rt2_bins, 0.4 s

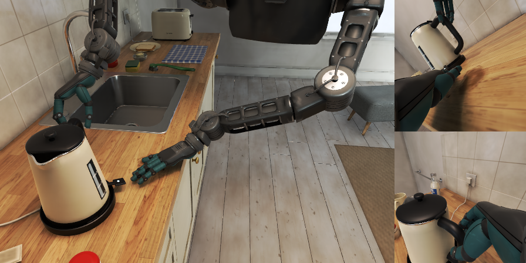R 632 -385 1089, 38 35 -86, 69 -73 1, 28, tips 15 23 125, 21 67 126, 4 66 125, -12 67 122. L 532 -209 872, 30 -22 -93, -76 53 -37, 28, tips 56 -104 75, 26 -140 101, 5 -153 102, -18 -145 97. Camera 1070 143 1473, -76 -33 -56, -39 92 -2

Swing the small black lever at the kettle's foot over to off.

0 128 128 128 128 128 128 213 128 134 127 128 126 127 128 129 127 128 123 128 131 126 124 128 128 128 182 128 128 128 128 128 128 128 128 128 128 128 128
